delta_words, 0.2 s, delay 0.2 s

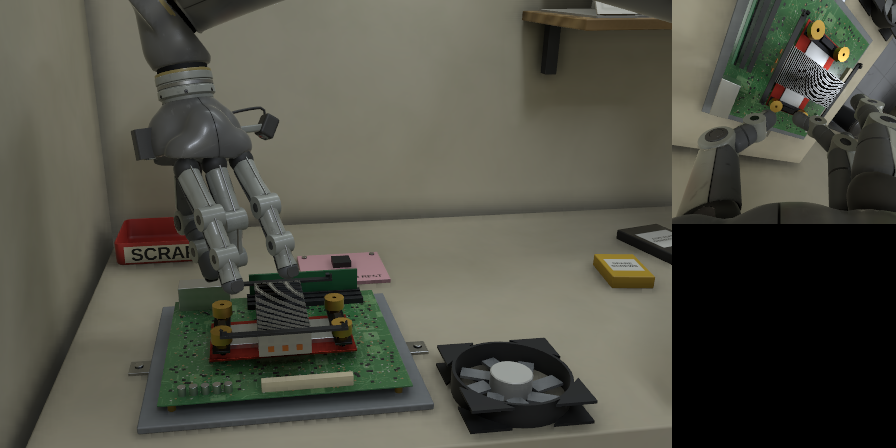R -127 292 691, 16 96 -24, 55 -29 -79, 21, tips 0 -22 174, 30 95 176, 0 22 178, -30 96 176. Base. Camera 398, 0 34 94, 100 0 0

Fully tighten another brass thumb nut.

R right 3 up 14 near 19 ccw 35 open 5t500497501i500524485m500502500r500521487
